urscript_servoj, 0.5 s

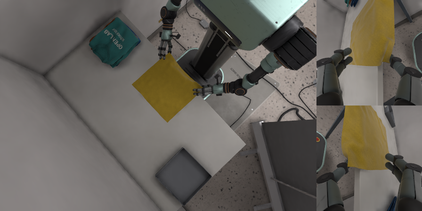R joints -39 8 73 119 -43 -118, 196 -171 35, 63 61 -47, 60 0 80, 79, tips 0 -50 145, 12 45 146, -12 47 147. L joints -38 3 71 117 -44 -119, 193 108 35, 63 -61 -47, -60 0 -80, 82, tips 0 51 146, 12 -49 147, -12 -48 147. Torso joints 942. Base. Camera 524 115 1322, -7 -7 -99, -74 67 0
servoj([-0.6752, 0.1459, 1.2733, 2.0780, -0.7551, -2.0565]) # right
rq_move(96) # right
set_thumb([0.000, -0.050, 0.145]) # right
set_index([0.012, 0.045, 0.146]) # right
set_middle([-0.012, 0.047, 0.147]) # right
servoj([-0.6603, 0.0598, 1.2394, 2.0373, -0.7633, -2.0849]) # left
rq_move(89) # left
set_thumb([0.000, 0.051, 0.146]) # left
set_index([0.012, -0.049, 0.147]) # left
set_middle([-0.012, -0.048, 0.147]) # left
set_torso([0.942])
set_base([0.000, 0.000, 0.0000])

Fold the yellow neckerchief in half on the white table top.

servoj([-0.6730, 0.1441, 1.2485, 2.0967, -0.7655, -2.0848]) # right
rq_move(127) # right
set_thumb([0.000, -0.043, 0.145]) # right
set_index([0.012, 0.035, 0.146]) # right
set_middle([-0.012, 0.037, 0.147]) # right
servoj([-0.6565, 0.0598, 1.2124, 2.0581, -0.7744, -2.1142]) # left
rq_move(116) # left
set_thumb([0.000, 0.046, 0.146]) # left
set_index([0.012, -0.040, 0.147]) # left
set_middle([-0.012, -0.040, 0.147]) # left
